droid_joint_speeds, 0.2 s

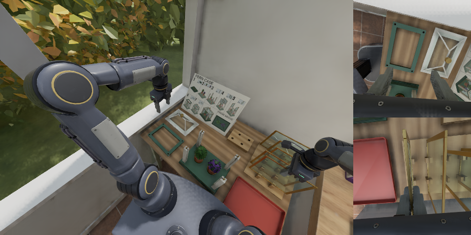R joints 6 15 -6 109 -22 55 -75, 396 -316 177, -2 1 -100, 97 -25 -2, 4. L joints 10 7 6 99 -21 74 -96, 402 318 285, 0 0 -100, 99 -12 0, 68. Torso joints 531. Base. Camera 39 37 740, 56 31 -77, 48 -88 0

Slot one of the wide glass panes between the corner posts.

[-0.02, -0.07, 0.02, -0.05, 0.02, 0.12, -0.02, 1.00, 0.00, 0.00, 0.00, 0.00, 0.00, 0.00, 0.00, 0.38, 0.000, 0.000, 0.000, 0.00]
